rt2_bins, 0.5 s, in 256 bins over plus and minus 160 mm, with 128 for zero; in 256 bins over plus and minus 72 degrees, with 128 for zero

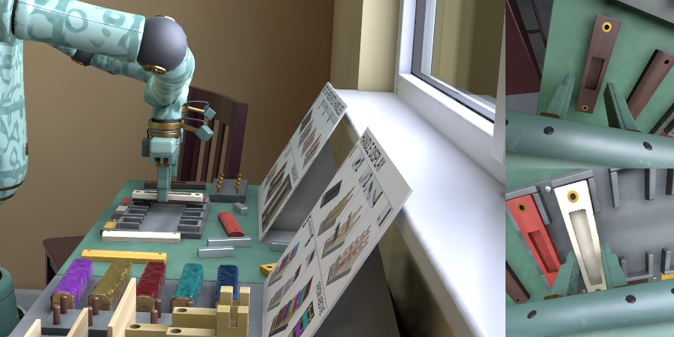R 424 0 47, -1 0 -100, -23 -97 0, 29. L 470 242 46, 0 1 -100, -15 -99 -1, 40. Camera 235 -1672 460, 21 95 -21, 98 -21 4

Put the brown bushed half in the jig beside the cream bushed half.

0 129 128 123 128 127 128 255 127 125 121 128 128 128 163
